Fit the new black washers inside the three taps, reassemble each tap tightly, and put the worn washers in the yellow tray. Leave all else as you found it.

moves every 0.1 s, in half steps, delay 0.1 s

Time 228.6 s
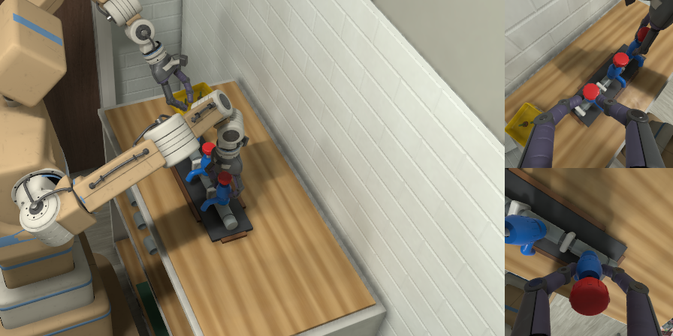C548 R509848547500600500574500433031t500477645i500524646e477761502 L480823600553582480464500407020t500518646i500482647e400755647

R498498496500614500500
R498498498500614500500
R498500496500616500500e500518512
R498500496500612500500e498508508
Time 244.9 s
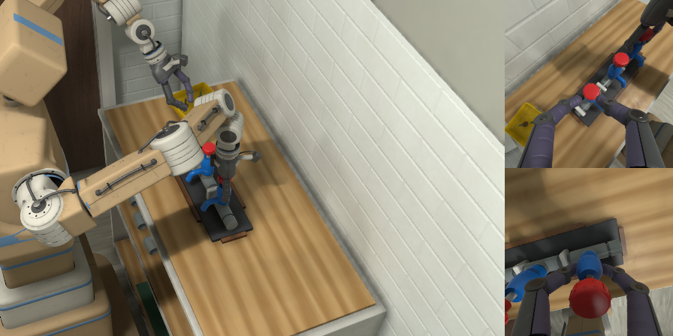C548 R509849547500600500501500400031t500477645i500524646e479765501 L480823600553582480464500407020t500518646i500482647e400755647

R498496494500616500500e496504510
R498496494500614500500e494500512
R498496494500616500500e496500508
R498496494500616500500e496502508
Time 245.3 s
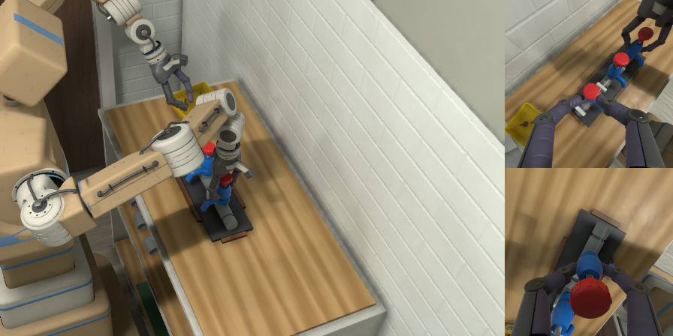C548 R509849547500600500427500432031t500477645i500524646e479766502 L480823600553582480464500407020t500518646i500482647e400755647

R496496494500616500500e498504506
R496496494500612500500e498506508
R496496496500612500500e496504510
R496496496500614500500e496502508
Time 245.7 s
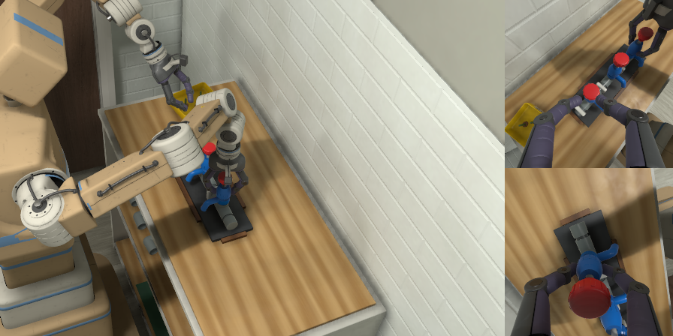C548 R509849546500600500400500509031t500477645i500524646e479766502 L480823600553582480464500407020t500518646i500482647e400755647

R496496496500614500500e496502508
R496496496500614500500e496504510
R496496496500614500500e496502508
R496496496500616500500
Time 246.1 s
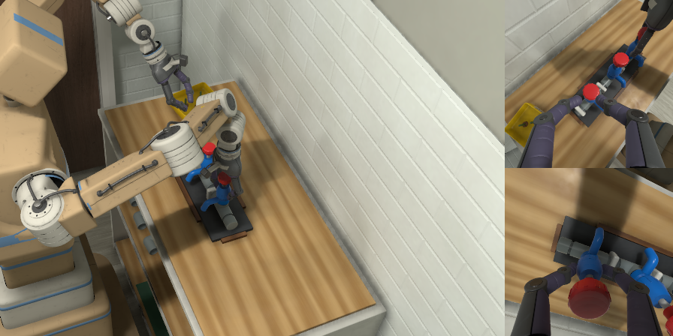C548 R509849546500600500432500573031t500477645i500524646e479766502 L480823600553582480464500407020t500518646i500482647e400755647

R496496496500616500500e498504506
R496496498500612500500
R496496498500614500500e498504506
R496496498500616500500e498500504
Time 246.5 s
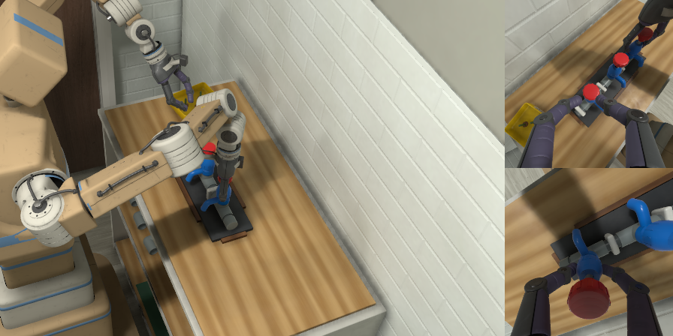C548 R509849546500600500518500598031t500477645i500524646e479767502 L480823600553582480464500407020t500518646i500482647e400755647

R496496498500616500500e496498506
R498496498500612500500
R498496498500594500500
R498496498500574498500e500510506
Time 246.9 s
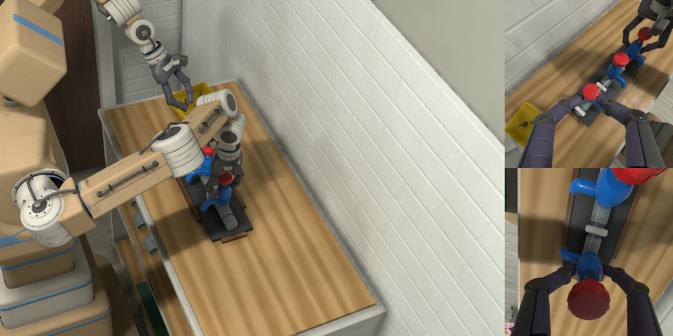C548 R509849546499600500586501552031t500477645i500524646e479767502 L480823600553582480464500407020t500518646i500482647e400755647

R498496498500558498500
R498494498500546500500
R498494498500534500500
R498496498500526500500
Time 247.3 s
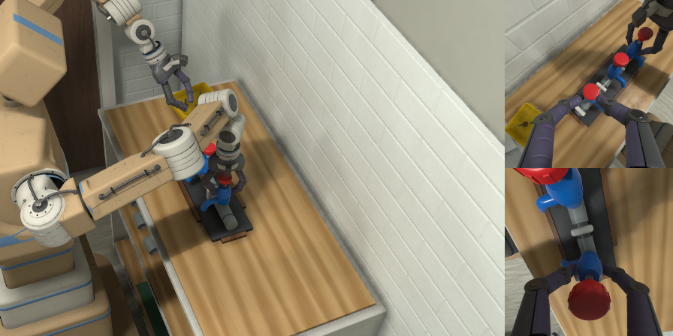C548 R509849546500600500600500509031t500477645i500524646e480769502 L480823600553582480464500407020t500518646i500482647e400755647

R498496498500518500500
R498494498500512500500
R498494496500508500500
R498496496502508500500
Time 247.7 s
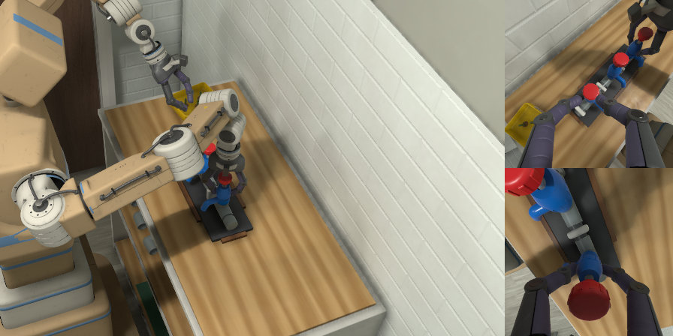C548 R509849546499600500600501496031t500477645i500524646e480770502 L480823600553582480464500407020t500518646i500482647e400755647

R498496498502508498500
R496496498500498500500
hold
hold
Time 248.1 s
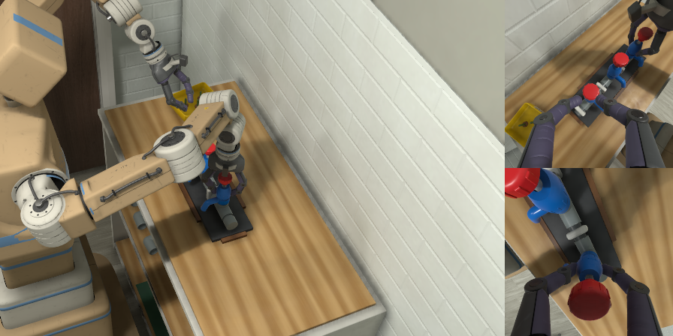C548 R509849546500600500600500495031t500477645i500524646e480770501 L480823600553582480464500407020t500518646i500482647e400755647

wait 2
Rt500522491i500467486 Lt500510501i500490500
Rt500502500i500496500
Rt500498500i500502500 Lt500508500
Rt500496500i500503500
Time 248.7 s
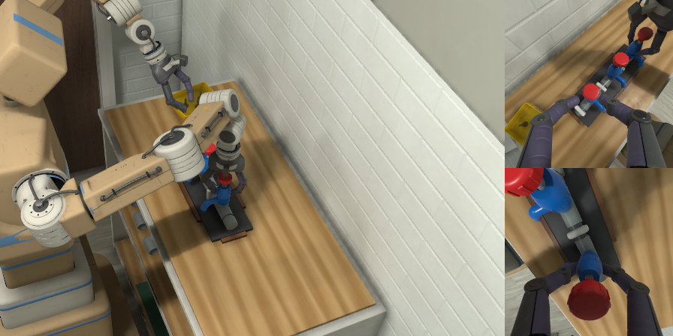C548 R509849546499600500600501496033t500476645i500525646e480770502 L480823600553582480464500407033t500525646i500476647e400755647

Rt500491500i500508500
Rt500489500i500510500
Rt500492500i500508500
Ri500504500
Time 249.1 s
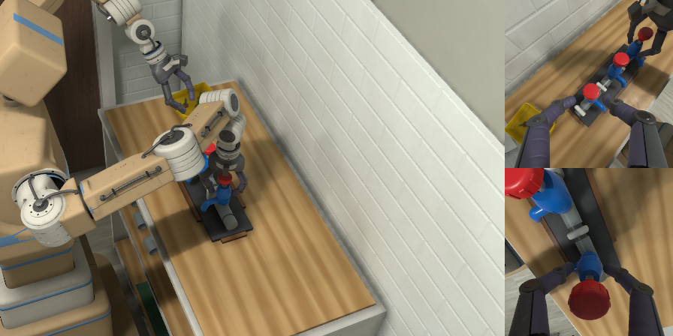C548 R509849546499600500600501495048t500467646i500532647e480770502 L480823600553582480464500407039t500528646i500472647e400755647

Ri500501500
R498498496
R498494496 L494494500500498500500
R496482496500500498500e492484506 L486488506500496502500
R496466496 L470476516502488506500
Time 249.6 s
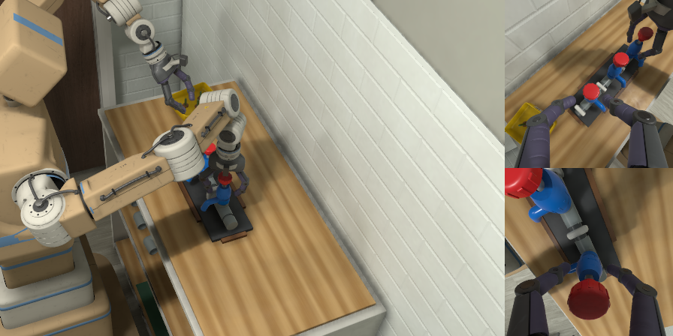C548 R509849546499600500600501495056t500464645i500536646e480770502 L480823600553582480465500406039t500528646i500472647e400755647

R496456496 L450460529504478512500
R496450496e482468512 L436450537504470516500
R496448498e478466514 L432450541504464518500
R498448498 L434456541504466518500
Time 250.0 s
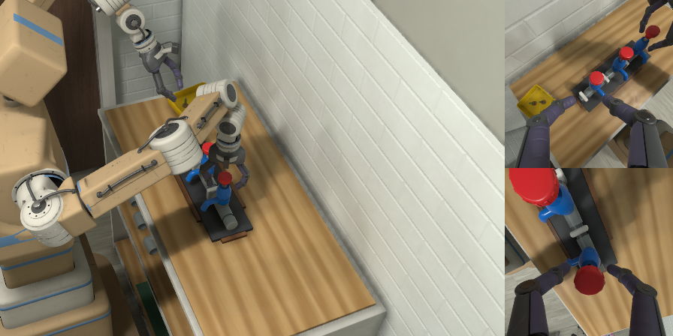C548 R509842546500600500600500495056t500464645i500536646e477763502 L472817605551585487476500403039t500528646i500472647e393749648

R498450496 L444468535502474514500
R496446490500498500500e478468510 L458482526500484508500
R490442480500492500500e482458490 L474496514
R482438458500486500500e490446460 L484502506
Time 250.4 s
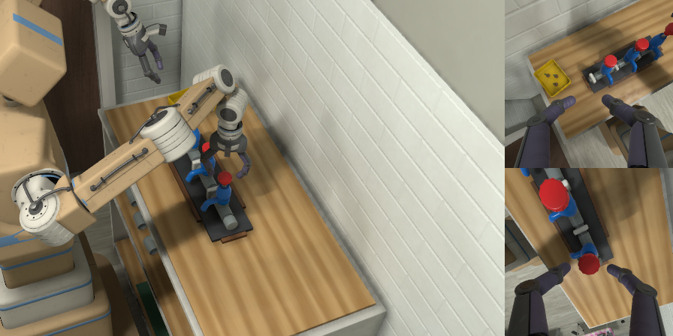C548 R509831546500600500600500495056t500464645i500536646e473756503 L460809614544590498497500400039t500528646i500472647e386743648

R473434430500478500500e497436424 L494502500502500502500
R467436414500474500500e493434408
R467446412500476502500e485444412
R467460420498480502500e485460424
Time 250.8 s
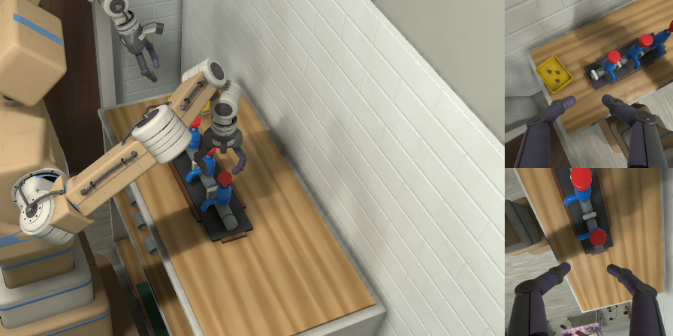C548 R504816534501600500599499510056t500464645i500536646e472742487 L457810615542591499498500400039t500528646i500472647e385744648

R473476434498486502500
R480490452
R488504472
R494508486500498500500
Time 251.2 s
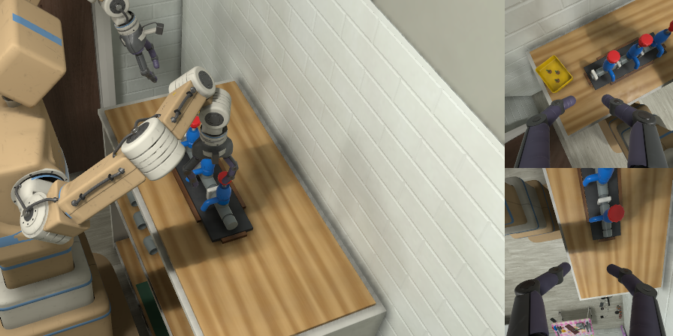C548 R499811520500600500598500521056t500464645i500536646e470736472 L457810615542591499498500400039t500528646i500472647e385744648

hold
hold
hold
hold
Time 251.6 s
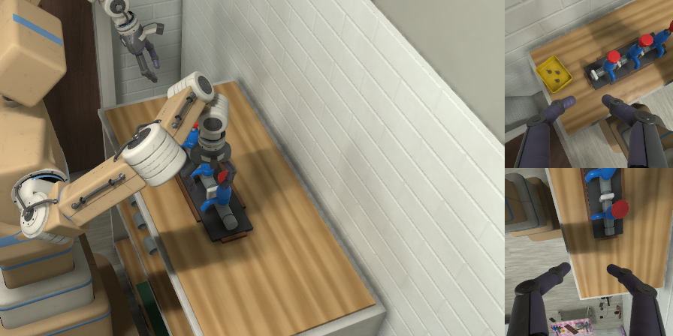C548 R498812518500600500598500522056t500464645i500536646e470737470 L457810615542591499498500400039t500528646i500472647e385744648

hold
hold
hold
hold
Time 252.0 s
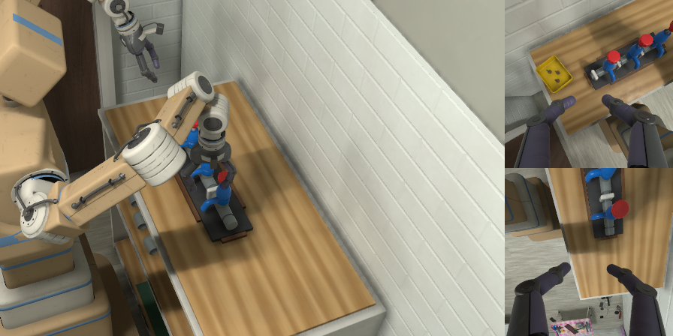C548 R498812518500600500598500521056t500464645i500536646e470737470 L457810615542591499498500400039t500528646i500472647e385744648

hold
hold
hold
hold
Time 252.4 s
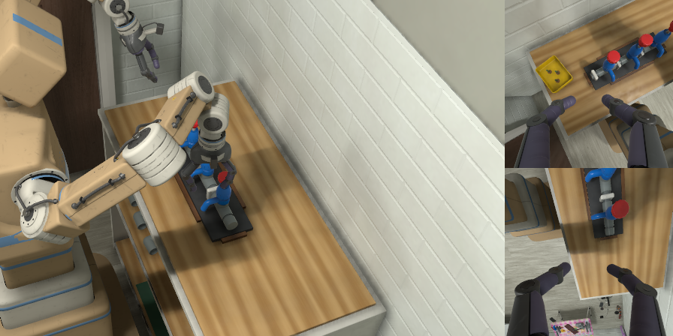C548 R498812518500600500598500521056t500464645i500536646e470737470 L457810615542591499498500400039t500528646i500472647e385744648

done
